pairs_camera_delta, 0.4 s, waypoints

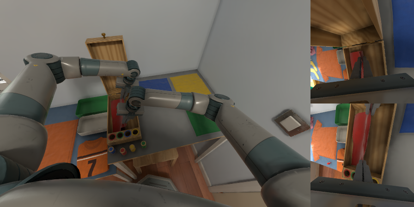R -180 104 687, -41 52 75, 90 7 44, 2. L -223 -44 803, -41 52 75, 90 7 43, 8. Base. Head 10 52. Camera 677, 0 -61 -79

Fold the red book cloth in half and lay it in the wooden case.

R: position x=+24 y=+9 z=+21 rotation rx=+0.1 ry=+1.2 rz=-0.9 grip=-1 | L: position x=+25 y=+9 z=+21 rotation rx=+0.6 ry=+1.3 rz=-1.0 grip=-1 | base forward=+0 left=+0 turn_left=+0.0 | head pan=-0.1 tilt=+0.0
